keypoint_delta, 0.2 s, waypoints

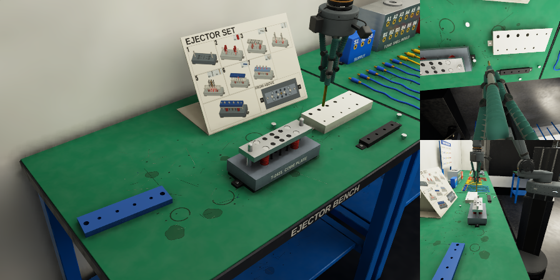R 329 525 1084, 1 100 0, 19 0 98, 12. Base. Camera 722, 0 56 83, 100 0 0

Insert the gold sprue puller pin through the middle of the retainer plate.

R464491465502500512498500488 B500500500
